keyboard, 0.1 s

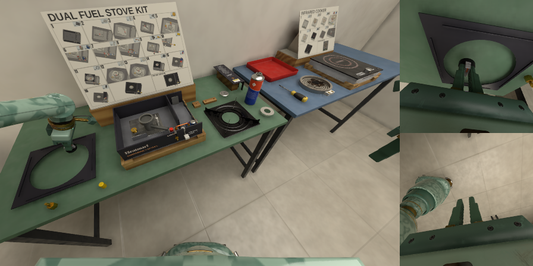R 429 288 176, 1 100 0, 94 -1 34, 14. L -546 486 338, -38 91 -15, 35 0 -93, 10. Base. Head 0 50. Camera 545, 0 76 64, 100 0 0

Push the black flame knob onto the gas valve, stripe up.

L> d7 r6 s1 i1 q1 l1 x10
